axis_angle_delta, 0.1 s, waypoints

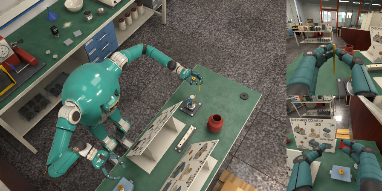R 519 -344 336, 89 13 -44, 15 -99 1, 42, tips 0 -30 145, 12 30 147, -12 29 146. L 558 447 202, 99 -15 1, -15 -99 -3, 1, tips 0 9 146, 12 -10 146, -12 -8 147. Base. Camera 911 -539 1531, -38 43 -82, 82 57 -8

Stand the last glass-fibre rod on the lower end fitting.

right position: -0.1 0.0 0.0; rotation: -0.02 0.90 -0.44 0.2; gripper: 4.2; thumb: 0.0 -0.1 0.0; index: 0.0 0.0 0.0; middle: 0.0 0.0 0.0
left position: -1.4 2.7 -0.7; rotation: 0.06 -0.09 0.99 6.3; gripper: 0.0; thumb: 0.0 -0.6 -0.2; index: 0.0 0.4 -0.2; middle: 0.0 0.6 -0.2
base: 0.0 0.0 0.0
